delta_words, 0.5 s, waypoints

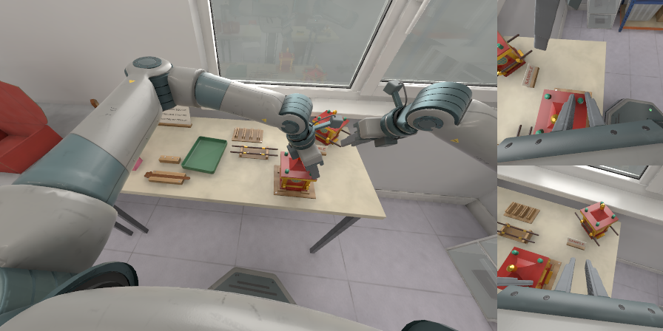R 346 389 425, -3 84 55, 100 0 6, 25. L 218 445 343, 45 89 6, 14 0 -99, 25. Base. Camera 570, 0 77 64, 100 0 0

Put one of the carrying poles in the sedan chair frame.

R right 0 L left 45 up 85 away 20 cw 3 tipright 2 B500500500
